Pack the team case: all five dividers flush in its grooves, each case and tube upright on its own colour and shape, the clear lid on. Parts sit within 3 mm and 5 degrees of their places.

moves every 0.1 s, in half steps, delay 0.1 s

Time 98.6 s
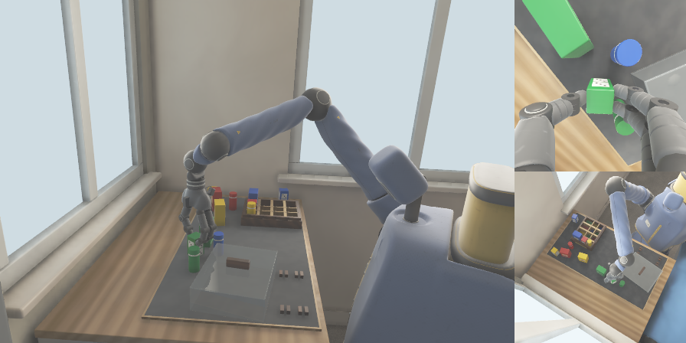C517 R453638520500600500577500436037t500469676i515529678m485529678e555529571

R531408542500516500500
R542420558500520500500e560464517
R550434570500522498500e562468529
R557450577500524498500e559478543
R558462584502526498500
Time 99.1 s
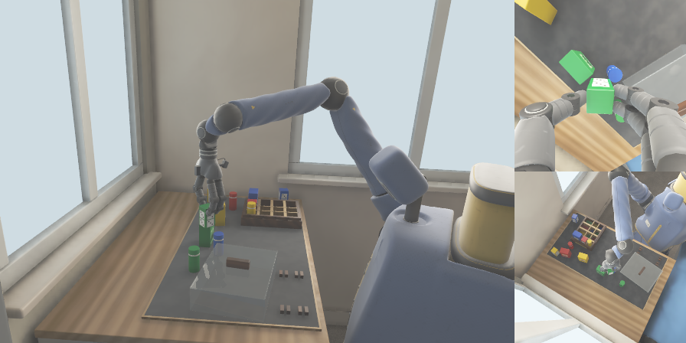C517 R463616533500600500565500424037t500470676i515529678m485529678e571519576

R562474586502526498500
R562482586500526498500
R562488586500528498500e560498564
R563494589500528498500e562500560
R564498587502528498500e562506560
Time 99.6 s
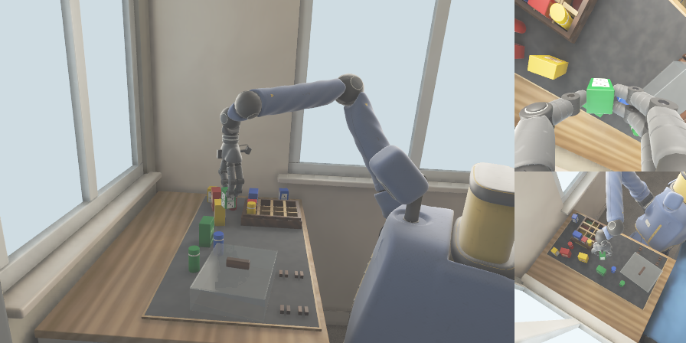C517 R479609558500600500544500410037t500470676i515529678m485529678e589517594

R564500587502528498500e561510558
R561502588500528498500e561510556
R561508588500526498500e561514556
R562514586502524498500e559518555
R562518584502524498500e559522555
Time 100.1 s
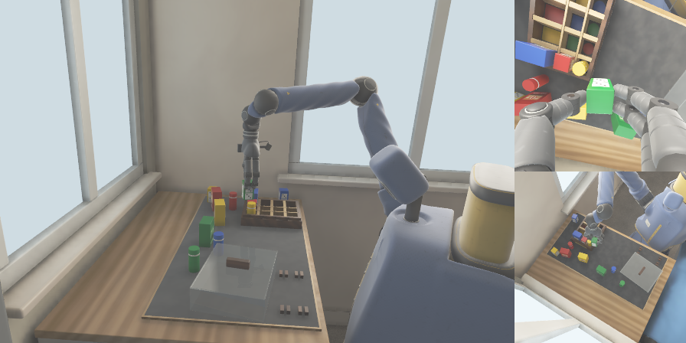C517 R497610583500600499519499402037t500470676i515529678m485529678e607519611

R558528582500522500500e557526557
R555542577500520498500
R544554561502516498500
R529560540502512498500
R515548519
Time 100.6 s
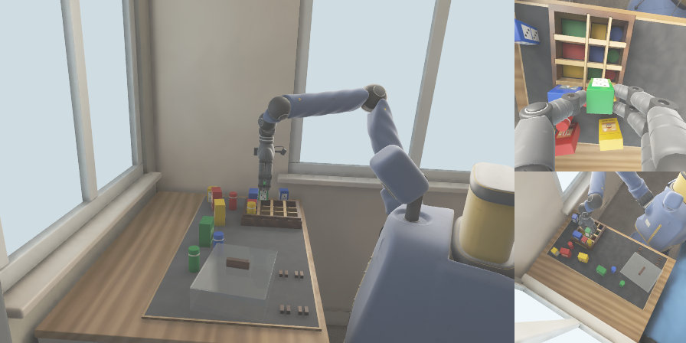C517 R512621605500600499499499400037t500470676i515529678m485529678e622527627

R507530505500502500500e503516517
R502512498e503506507
Re499504504
hold
hold
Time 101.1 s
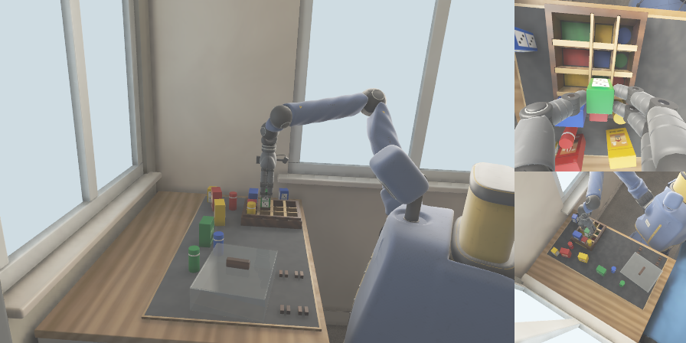C517 R514629608500600499496499400037t500470676i515529678m485529678e624531632

R503502496502502500500
R503508494502504500500
R503510494
R501514496
R500522498
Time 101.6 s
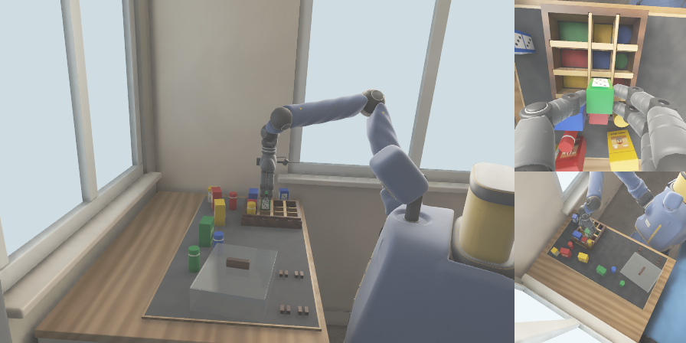C517 R514631608500600500494500400037t500470676i515529678m485529678e623532633

R500528498
R500532498
R500532498
R501526496e494512511
R501516496
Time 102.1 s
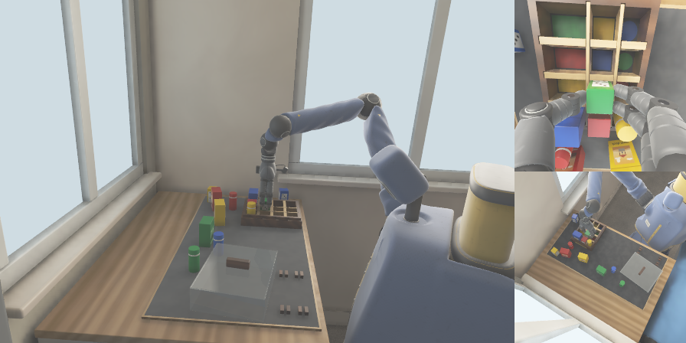C517 R514640608500600500494500400037t500470676i515529678m485529678e621536636

R500506498
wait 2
Rt500506499i500495499m500495499
Rt500499500i500499500m500499500
Rt500498500i500501500m500502500
Rt500497500i500503500m500503500
Rt500497500i500504500m500504500
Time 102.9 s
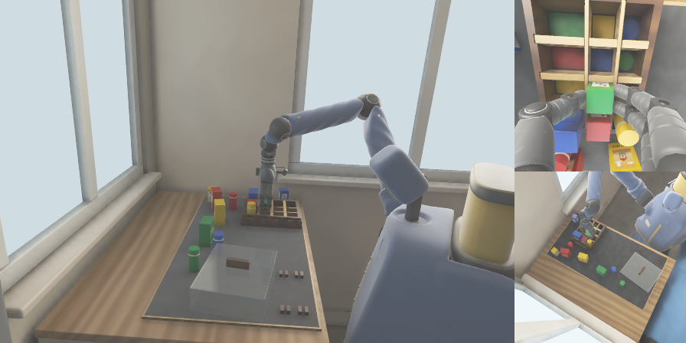C517 R514642608500600500494500400040t500468677i515530678m485530678e621537637

Rt500496500i500504500m500504500
Ri500503500
Ri500502500
R501486496
R500472498500496500500i500499500
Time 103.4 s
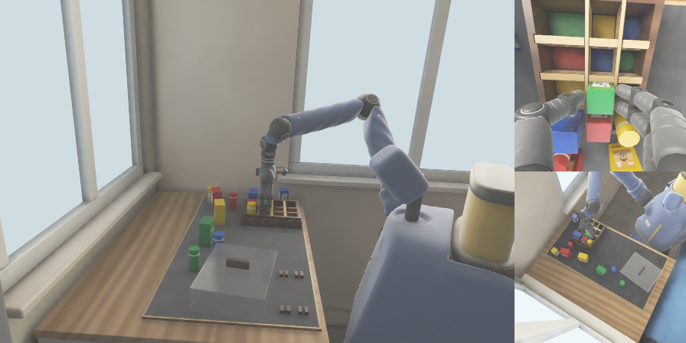C517 R514642608500600500494500400049t500464677i515534678m485535678e621537637

R493450503500490500500t500504499i500497499m500497499
R484434507500484500500t500503500i500498500m500497500e497470469
R467436514500480500500t500504499i500497499
R451450526502476498500t500500501i500499500
R432472539502470498500
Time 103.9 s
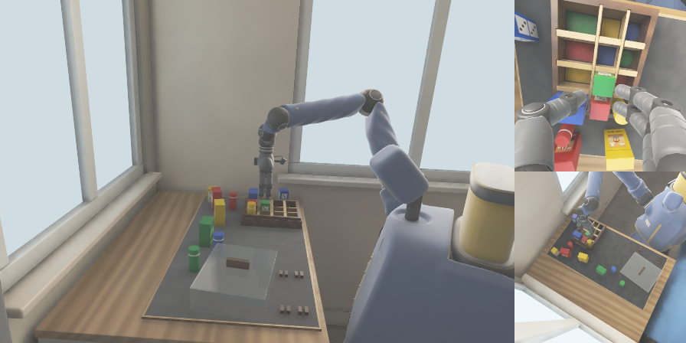C517 R510629610500600499506499400044t500466676i515533678m485533678e620531631

R417490546502466500500e428494469
R412500551502466500500e422498468
R413502551502466502500e420504469
R421506545502472502500
R434512537502480502500
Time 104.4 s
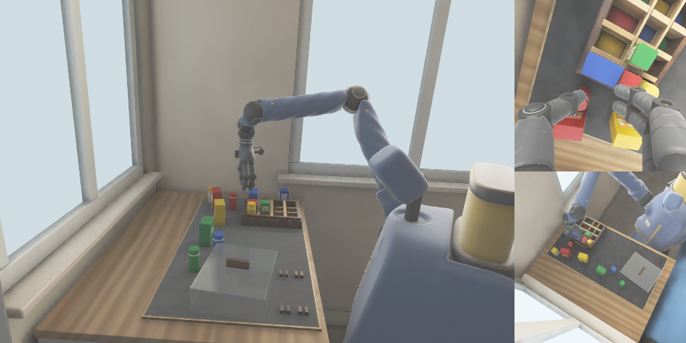C517 R488626623501600499536499407044t500466677i515532678m485532678e601528621

R455516522502488502500
R477516512504494503500
R491508503
hold
hold
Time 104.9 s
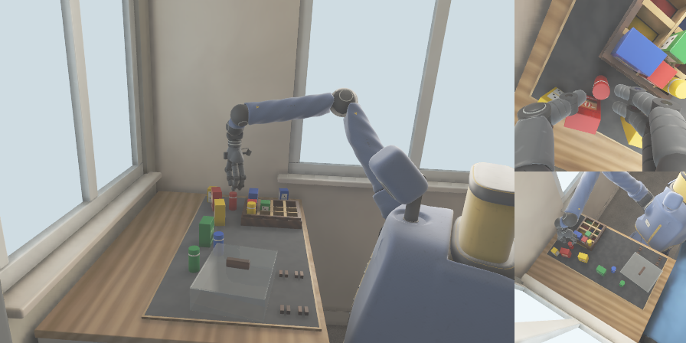C517 R477630630500600500546500411044t500466677i515532678m485532678e590531619

R502496498500500500500
hold
hold
R498506498
R498516498
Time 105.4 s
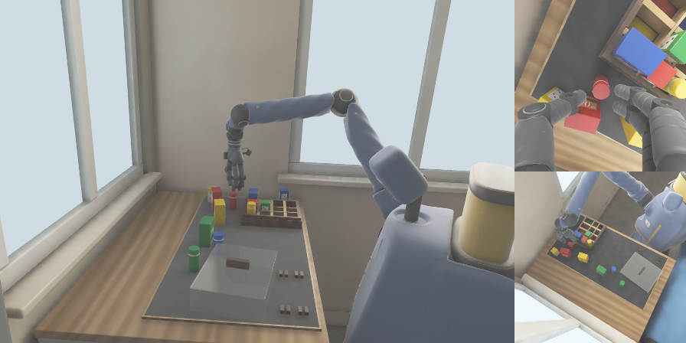C517 R477630630500600500546500411044t500466677i515532678m485532678e590531619

R498528498
R500532498
R500528498
R500520498t500505499i500497500m500496500e492520521
R501508496t500506499i500496500m500495500e495516517
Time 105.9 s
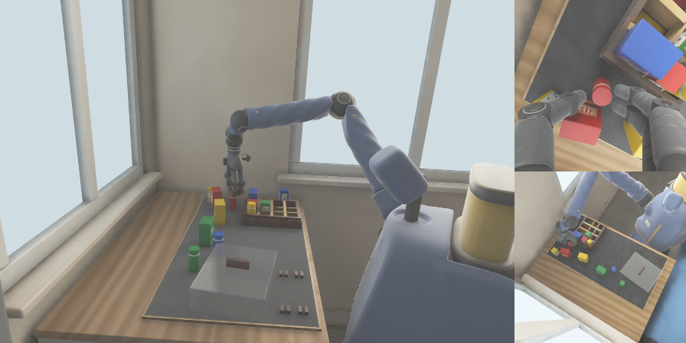C517 R477638630500600501546500411044t500466677i515532678m485532678e589535622

hold
R502498498t500505500i500496500m500495500
Rt500504500i500496500m500495500
R500498498t500504500m500495500
Rt500501500i500496500m500500501
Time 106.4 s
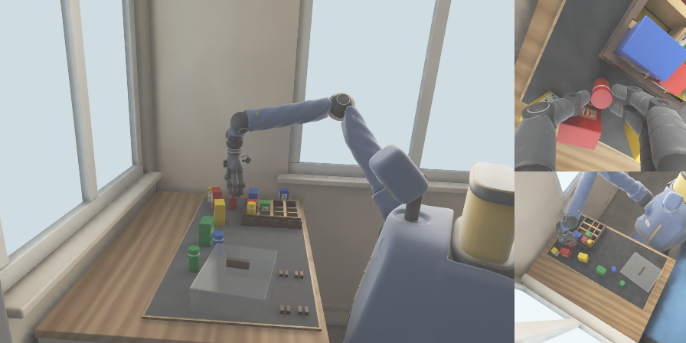C517 R477639630500600500546500411031t500473676i515527678m485526678e589536624

Rt500499500i500496501m500501500
hold
R500490498t500504499i500499500m500496499
R500478498t500508498i500498498m500493498
R503456496t500506499i500499499m500495499
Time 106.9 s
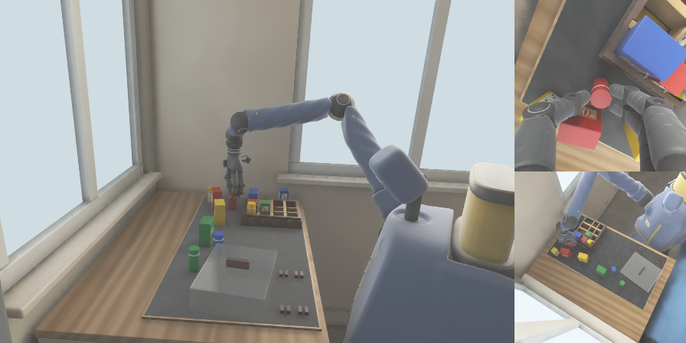C517 R477639630500600500546500411030t500472677i515524679m485526678e589536624

R503430494500496500500t500505499i500498499
R508410487500490500500t500506499i500496499m500495499
R520402477500486498500t500507497m500494498e515454448
R537408462500480498500t500508497i500495498m500493498e531452451
R554426447500476500500t500508497i500494498m500492498e551458466
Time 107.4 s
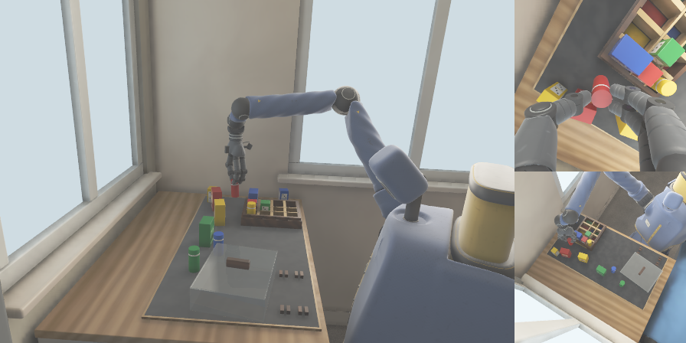C517 R479620628500600500552500414027t500475677i515524678m485525678e593527615

R569454435500474500500i500493498e564466485
R578476429500472498500i500494498e569474498
R581490425498470498500e570482507
R579496421498470498500t500508497e568490508
R574508428498476498500e560496515
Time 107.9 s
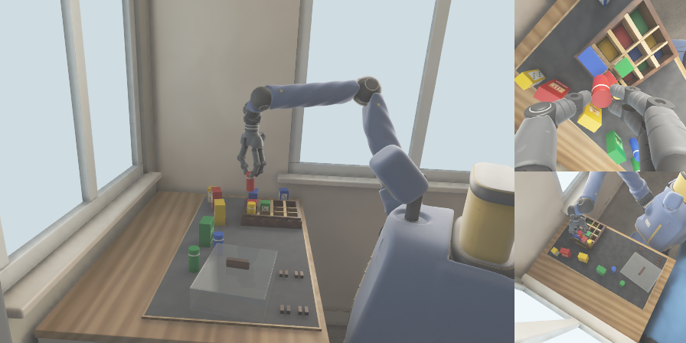C517 R498609610500600501572500431026t500475676i515524678m485524678e612518611

R562522438498480498500
R545540455498484498500
R527560472498488498500e502540557
R513560486e486550565
R503546496498498500500
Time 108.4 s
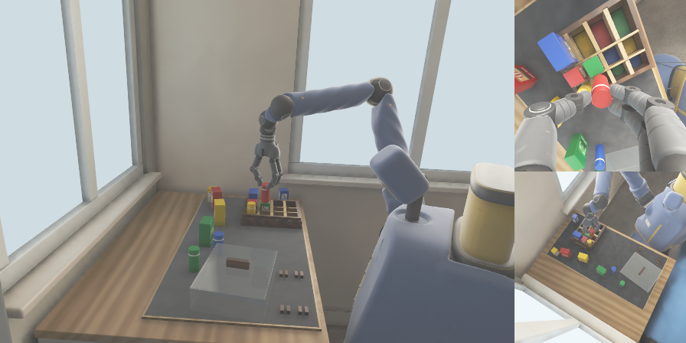C517 R513618596501600501583500445026t500475676i515524678m485524678e623521619

R501522496
hold
R501498496
R500498498
hold
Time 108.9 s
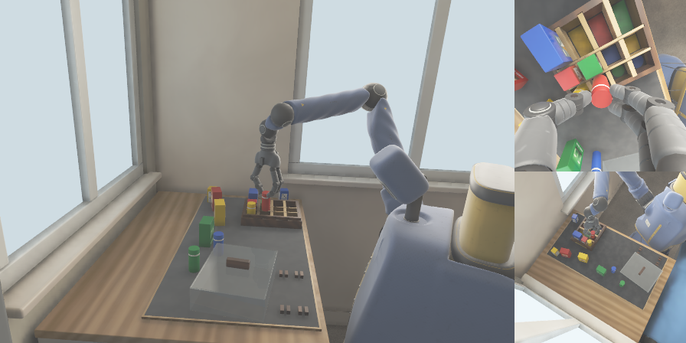C517 R513624596501600500584499446026t500475676i515524678m485524678e621525624

R500498498494500501500
R502496500485500503500
R502496502485500505500
hold
hold
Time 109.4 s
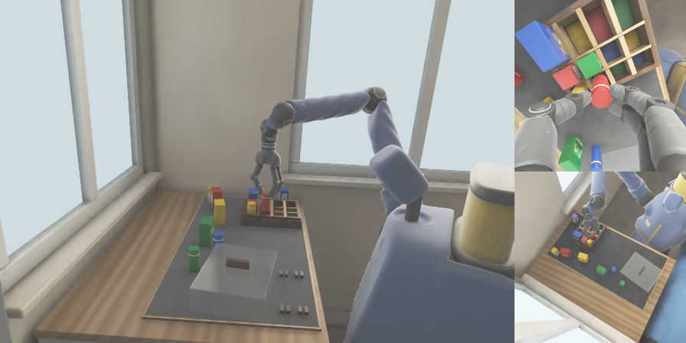C517 R513625597499600492584497446026t500475676i515524678m485524678e624530630

R501496494500500500500
hold
R500500500
R500506498
R501510496
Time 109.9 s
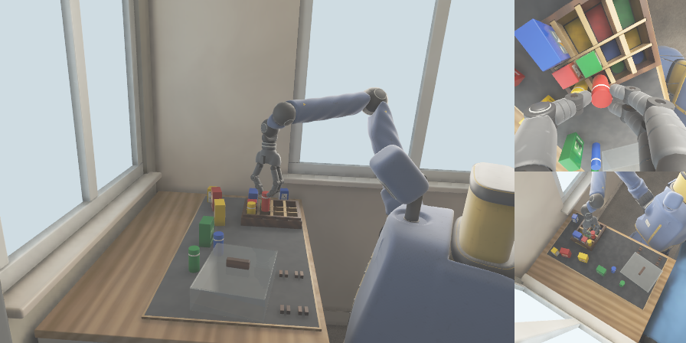C517 R513625596498600491584496446026t500475676i515524678m485524678e625530631

R501510496
R500516498
R500526498
R500532498
R501534496
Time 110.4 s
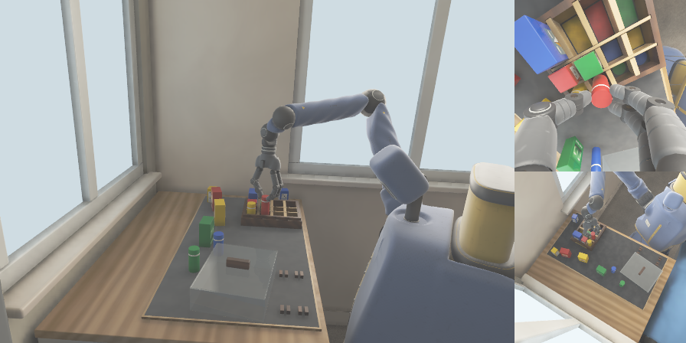C517 R513630596499600491584496446026t500475676i515524678m485524678e623533633

R501530496e492532531
R500522498e492536533
R502512498e496526524
R502502498500500500500e498512512
Re501504506
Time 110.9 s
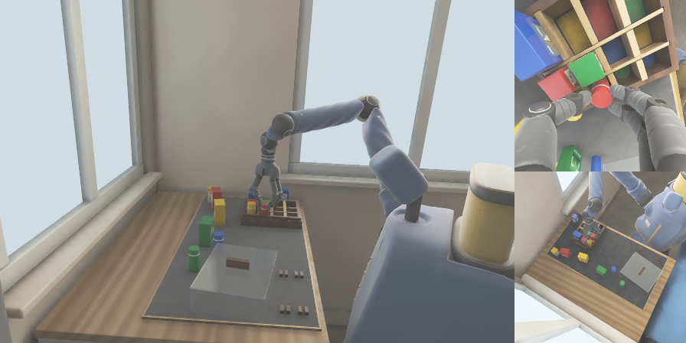C517 R513637596498600491584497446026t500475676i515524677m485524678e621539639

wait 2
Rt500504499i500497499m500496499
Rt500499500i500499500m500499500
Rt500498500i500502500m500502500
Rt500497500i500503500m500503500
Ri500503500m500503500
hold
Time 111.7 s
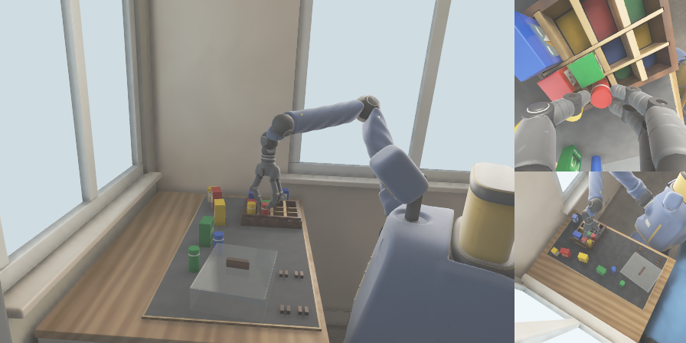C517 R513638596498600491584496446031t500472676i515526678m485526678e621539639

R501498496i500502500m500502500
R499496496t500499500
R498486498500502500500
R496476497500506500500t500495501i500504501m500504500
R483460495502512500500t500487501i500513501m500512500
R465450494504522501500t500479500i500521500m500520499
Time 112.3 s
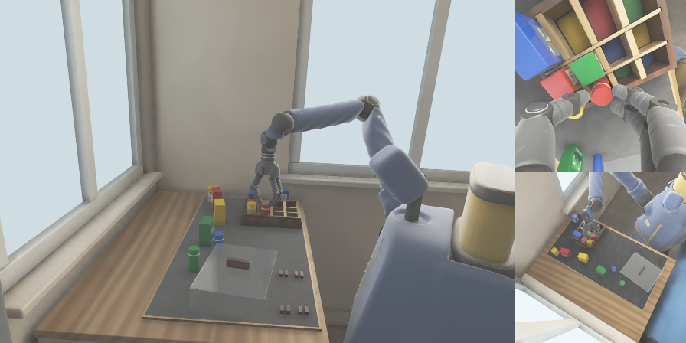C517 R513635596498600491583496444036t500470676i515529678m485529678e621539639

R441454491504534499500t500481500i500520500m500519500e450476463
R418466491505544497500m500513500e427478454
R404480491507550497500t500494500
R400490490507554497500e407482443
R402496490507552497500e407480430
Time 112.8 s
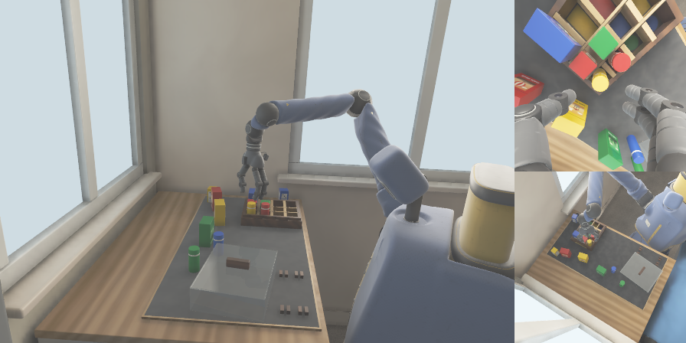C517 R494625595498600495559498419080t500448677i515551678m485550678e605533628

R404496489507548497500e406494436
R414502491504540499500e411510453
R428504493502528500500e427514466
R450504495502518500500
R472506497502510500500
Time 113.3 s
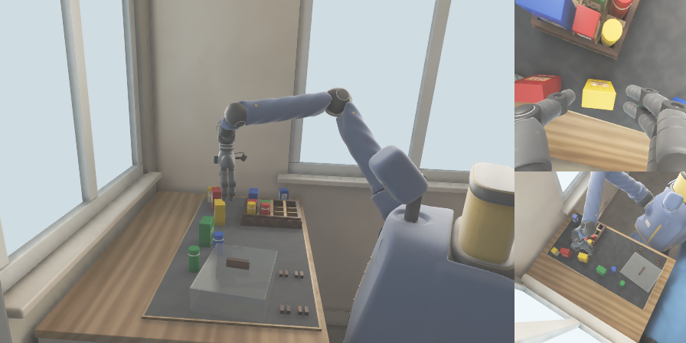C517 R470626593500600500522499402081t500447677i515551678m485551678e581531611

R490504498
R498500498
hold
hold
R501506496
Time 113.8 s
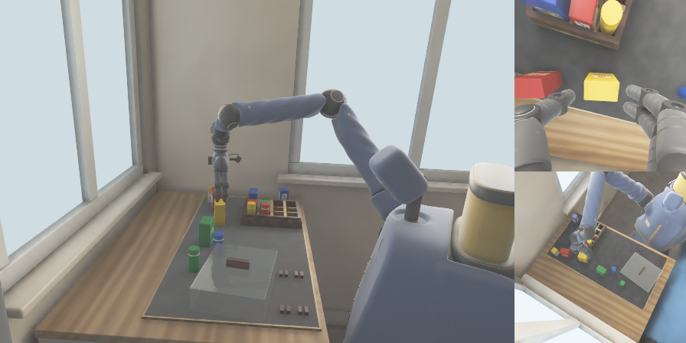C517 R466627593500600500517500402081t500447677i515551678m485551678e577532610

R501516496
R499528496
R499536496
R501532496
R502522498t500504500i500496500m500496500
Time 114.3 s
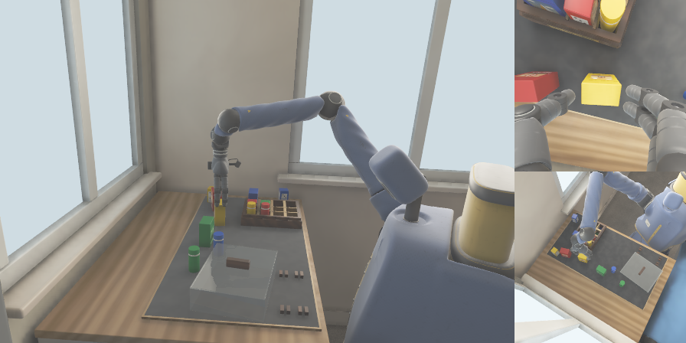C517 R465633592500600500517500402081t500447677i515551678m485551678e576535613

R502508498t500505500i500495500m500495500
R501500496t500505500
Rt500505500i500495500m500495500
Rt500505500i500495500m500495500
Rt500505500i500495500m500495500
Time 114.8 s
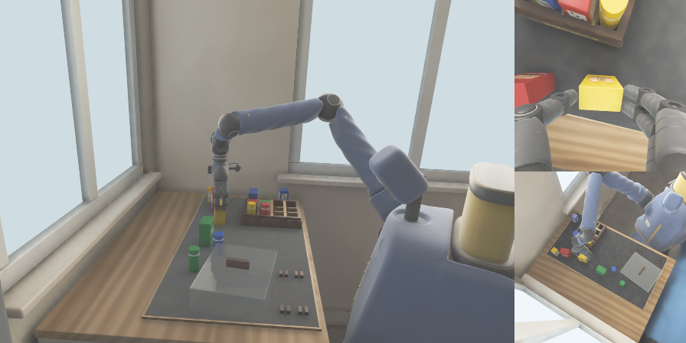C517 R465637592500600500517500402072t500452677i515547678m485546678e575537614

Rt500501500i500495500m500499500
R502496498t500505499i500497499m500496499
R502484498t500510498i500493498m500492498
R502468498t500516497i500490498m500489498
R506442499500502500500e510476477
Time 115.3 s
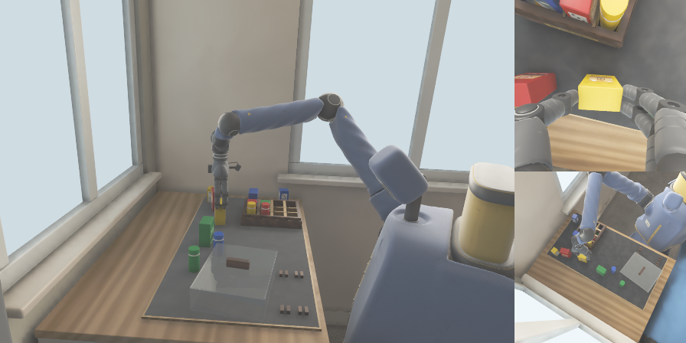C517 R466635593500600500517500402066t500455676i515543678m485543678e575536614

R511420504500504500500i500489499m500489499e524454458
R526406513500506500500e539442450
R544406524502508500500e551450465
R562418540502508500500e561464491
R573432548500510500500e566474506
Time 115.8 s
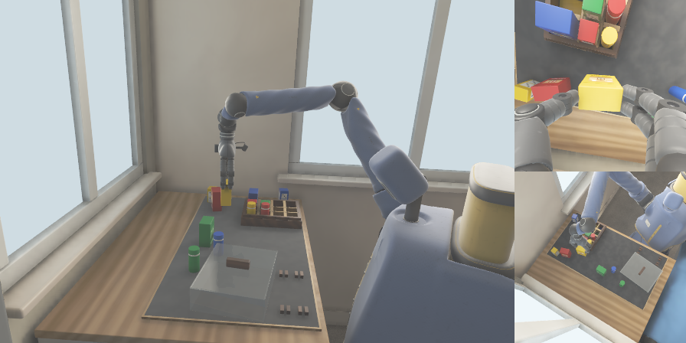C517 R473613597500600501512501401065t500456676i515543678m485543678e585524605

R582450551500510498500e572480517
R588464554500510498500e575486524
R592474555500510498500e578492530
R592484555500510498500e578498532
R588494554500510498500e575504534
